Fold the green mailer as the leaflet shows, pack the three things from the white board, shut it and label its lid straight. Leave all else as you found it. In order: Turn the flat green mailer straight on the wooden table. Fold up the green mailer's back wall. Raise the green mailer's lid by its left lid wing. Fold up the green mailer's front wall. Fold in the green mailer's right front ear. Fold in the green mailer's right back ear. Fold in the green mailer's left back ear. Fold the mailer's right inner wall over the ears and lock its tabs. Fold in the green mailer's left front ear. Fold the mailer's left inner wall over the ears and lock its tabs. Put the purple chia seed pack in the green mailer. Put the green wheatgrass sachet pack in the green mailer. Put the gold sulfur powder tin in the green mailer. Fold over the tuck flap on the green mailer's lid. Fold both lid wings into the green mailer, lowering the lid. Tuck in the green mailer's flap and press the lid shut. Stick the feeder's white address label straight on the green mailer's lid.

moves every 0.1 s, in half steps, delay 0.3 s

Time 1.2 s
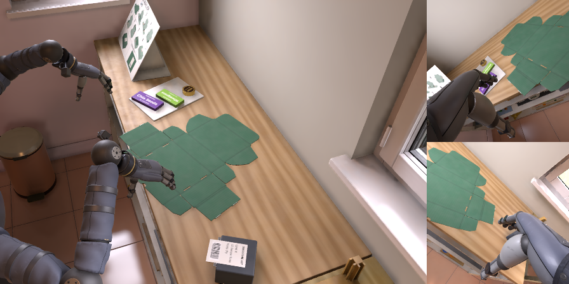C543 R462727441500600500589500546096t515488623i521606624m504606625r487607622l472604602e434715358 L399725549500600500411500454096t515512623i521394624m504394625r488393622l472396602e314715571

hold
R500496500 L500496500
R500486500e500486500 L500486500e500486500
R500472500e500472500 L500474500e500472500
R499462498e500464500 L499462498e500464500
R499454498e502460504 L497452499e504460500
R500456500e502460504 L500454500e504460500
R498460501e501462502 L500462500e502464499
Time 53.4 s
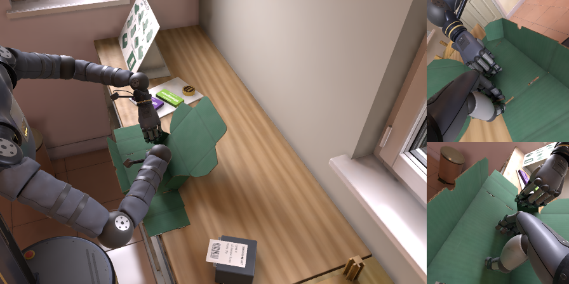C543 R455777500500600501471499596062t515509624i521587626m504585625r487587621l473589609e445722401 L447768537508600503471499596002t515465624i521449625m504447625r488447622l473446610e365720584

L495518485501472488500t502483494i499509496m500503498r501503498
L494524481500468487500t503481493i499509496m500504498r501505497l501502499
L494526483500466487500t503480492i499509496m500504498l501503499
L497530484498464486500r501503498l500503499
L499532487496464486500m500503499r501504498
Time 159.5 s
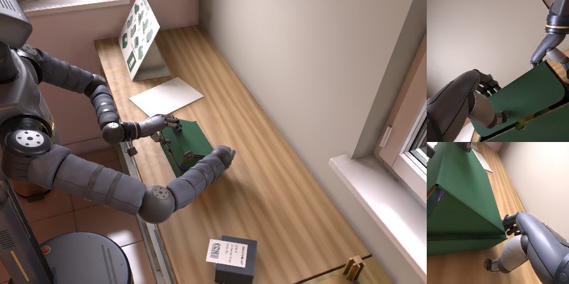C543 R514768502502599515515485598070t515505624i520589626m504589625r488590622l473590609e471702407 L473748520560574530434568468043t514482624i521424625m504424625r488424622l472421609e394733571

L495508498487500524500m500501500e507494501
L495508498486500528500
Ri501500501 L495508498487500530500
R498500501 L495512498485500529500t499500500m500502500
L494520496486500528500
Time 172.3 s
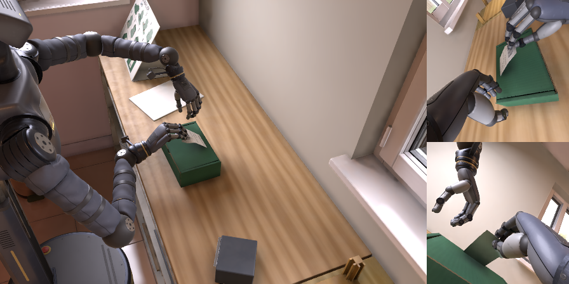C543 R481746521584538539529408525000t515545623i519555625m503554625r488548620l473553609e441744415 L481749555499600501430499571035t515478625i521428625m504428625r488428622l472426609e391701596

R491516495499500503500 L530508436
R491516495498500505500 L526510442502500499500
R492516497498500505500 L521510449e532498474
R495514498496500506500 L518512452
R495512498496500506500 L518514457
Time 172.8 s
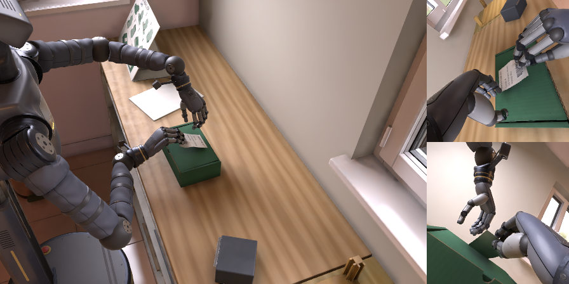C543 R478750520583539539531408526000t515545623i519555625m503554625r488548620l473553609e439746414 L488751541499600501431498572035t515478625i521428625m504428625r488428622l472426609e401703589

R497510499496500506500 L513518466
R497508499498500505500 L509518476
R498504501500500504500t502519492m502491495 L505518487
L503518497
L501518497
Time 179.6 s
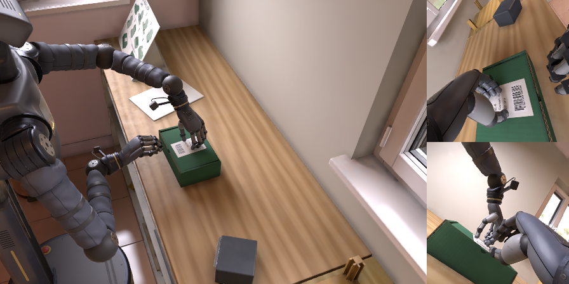C543 R458754510580547537538412529017t515531624i521562625m504563625r487563621l473565609e430749407 L487758523500600501431499572037t515480624i521428625m504428625r488426622l472424609e405706583

L493488499m501497501
L489480494
L475480489i500500499m501500500
L459490481i500501499m500501499
L461504482
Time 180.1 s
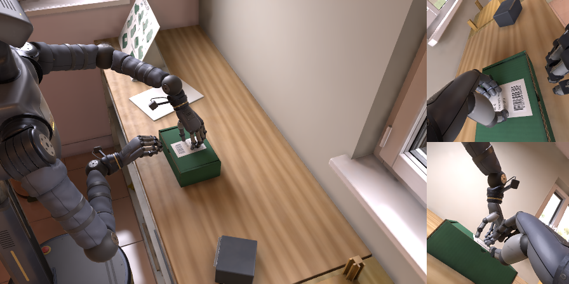C543 R458754511580547537538412529017t515531624i521562625m504563625r487563621l473565609e430749407 L486758523499600501430499572039t515480624i521425626m504425626r488426622l472424609e404706584

L479512492m499501500
L492522497
L497532499
L499528498
hold
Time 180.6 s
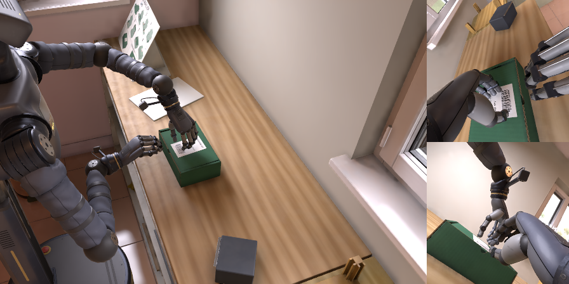C543 R458754511580547537538412529017t515531624i521562625m504563625r487563621l473565609e430749407 L478757520499600501430499572039t515480624i521426625m504426625r488426622l472424609e401707587

Li499499501m500498501
Li499499501m500498501
Rt500498500i500502500m500502500r500502500l500502500 Lt500501500i499497501m501496501r500498500l500499500
R506496484t500490500i500510500m500510500r500510500l500509500 L499506503t500511500i500487501m501487501r500490500l500491500
R513490457t500482500i500519500m500516500r500517500l500515500 L499486503t501522500i500475500m501480502r500482500l500483499
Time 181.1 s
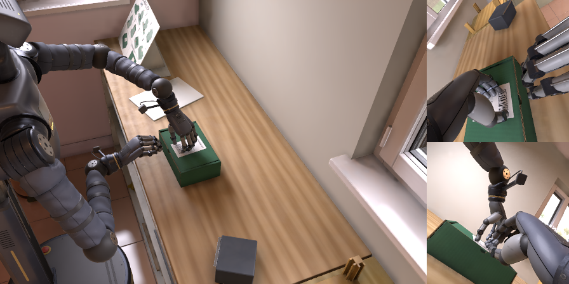C543 R458754510580547537538412529017t515531624i521562625m504563625r487563621l473565609e430749407 L478759519500600501430500572037t515480624i521427625m504428624r488426622l472424609e400708586

R518486437t500482500i500519500m500514500l500516500 L501468502501498502500t501524500i500468498m501472500r500478500l500480496e505480506
R517482431i500512500m500513500r500512500 L500458500500496500500t500516500i500482499m500479499r500484500e506474508
R515482432t500494500l500505500 L493462508502494499500t500506500i500496500m499492499l500494497
R514484434l500504500e513462437 L488464523500490500500m499501500
R515484436e511458438 L483466541500488500500i500503501
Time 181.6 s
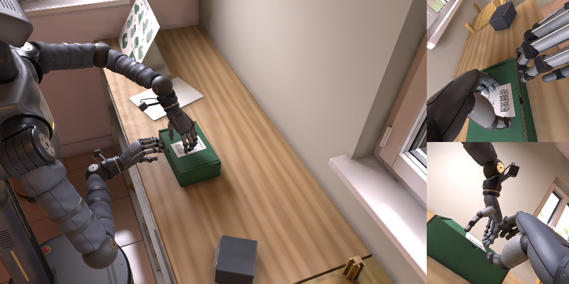C543 R460752503580547537538412529048t515515624i521580625m504577625r487578622l473580610e432746398 L478756520499600501430499571079t515500625i521404625m505407626r488408622l472407608e401706587

R517482435e507454438 L476470553500488500500
R517484435 L469470567500486500500i500501500
R516484433 L462472581500486500500
R512486444 L455476595500488500500
R509490461 L450478606498488501500
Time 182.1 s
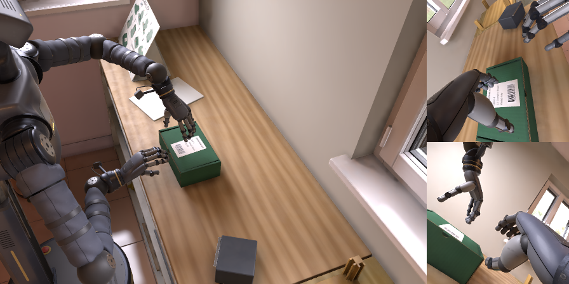C543 R465747482580547537538412529060t515509624i521584625m504585625r487585622l473587610e434733377 L473745529500600501423499564091t515506625i521400626m504400625r488400622l473404606e392700596

R506494480 L444480618498488501500
L441484626500488500500
L455490595500490500500
L480496542
hold
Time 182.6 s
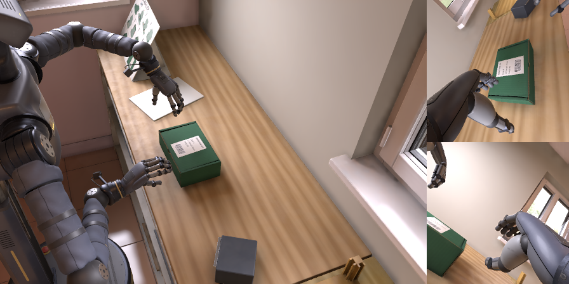C543 R468744471580547537538412529060t515509624i521584625m504585625r487585622l473587610e434725368 L462739554500600500416500555090t515506625i521401625m504400625r488400622l473404606e372695605

hold
hold
hold
hold
R496498500
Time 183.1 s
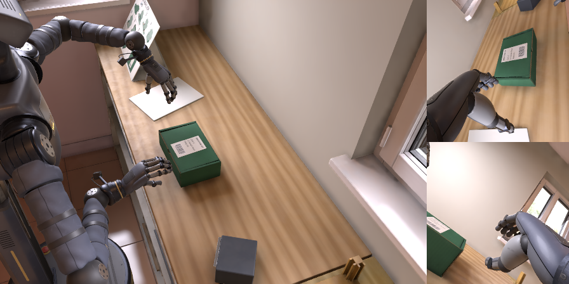C543 R468744471580547537538412529060t515509624i521584625m504585625r487585622l473587610e434725368 L456738567500600500414500551090t515506625i521401625m504400625r488400622l473403606e361692607

R495498498 L499500498
R495498498
hold
hold
hold
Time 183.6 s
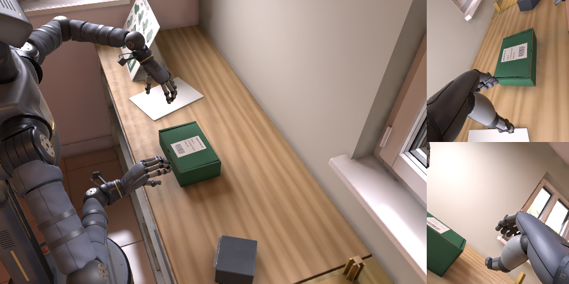C543 R467744471580547537538412529060t515509624i521584625m504585625r487585622l473587610e434725368 L456738567500600500414500551090t515506625i521401625m504400625r488400622l473403606e361692607

hold
hold
hold
hold
hold
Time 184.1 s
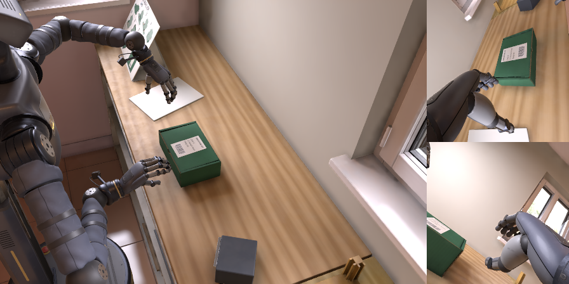C543 R467744471580547537538412529060t515509624i521584625m504585625r487585622l473587610e434725368 L455738567500600500414500551090t515506625i521401625m504400625r488400622l473403606e361692607

hold
hold
hold
hold
hold
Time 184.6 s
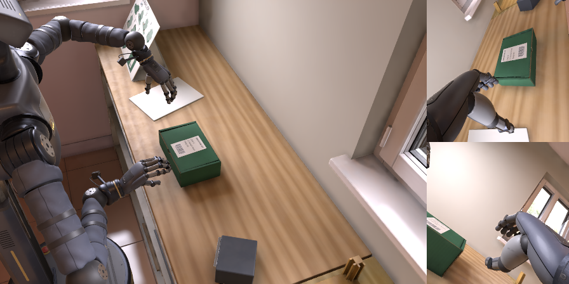C543 R467744471580547537538412529060t515509624i521584625m504585625r487585622l473587610e434725368 L455738567500600500414500551090t515506625i521401625m504400625r488400622l473403606e361692607

done
